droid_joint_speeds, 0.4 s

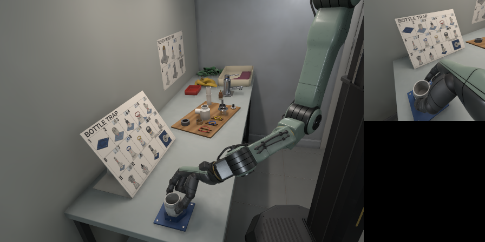R joints -42 7 90 -45 -68 123, 603 280 58, 56 40 -73, 52 -85 -6, 33, tips 21 20 149, 20 91 150, 8 54 76, -14 52 67. Torso joints 735. Base. Camera 487 779 617, 11 -88 -47, -99 -7 -10

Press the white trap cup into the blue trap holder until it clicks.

[0.00, 0.00, 0.00, 0.00, 0.00, 0.00, 0.84, -0.003, 0.000, -0.002, 0.000, 0.000, 0.000, 0.000, 0.000, 0.000, 0.000, 0.000, 0.000, 0.000, 0.000, 0.000, 0.000]
